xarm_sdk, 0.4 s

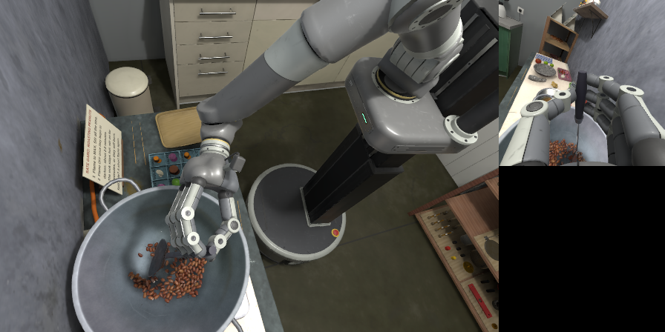R 599 393 445, 17 98 -13, 90 -10 42, 10, tips 0 -19 176, 30 14 177, 0 14 177, -30 13 178. Base. Camera 615 505 950, -21 -47 -86, -98 11 18
arm.set_servo_cartesian([598.6, 392.8, 444.6, 106.8, -64.1, 154.9])
arm.set_gripper_position(54)
arm.move_thumb(0.0, -19.3, 175.8)
arm.move_index(30.3, 14.3, 177.2)
arm.move_middle(0.0, 13.7, 176.9)
arm.move_ring(-30.3, 13.2, 177.5)
base.move(0.0, 0.0, 0.0)

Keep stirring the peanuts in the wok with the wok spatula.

arm.set_servo_cartesian([613.9, 395.4, 440.4, 78.0, -59.1, 180.2])
arm.set_gripper_position(0)
arm.move_thumb(0.0, 8.7, 162.8)
arm.move_index(30.3, -1.2, 170.6)
arm.move_middle(0.0, -3.9, 169.2)
arm.move_ring(-30.3, -0.2, 171.9)
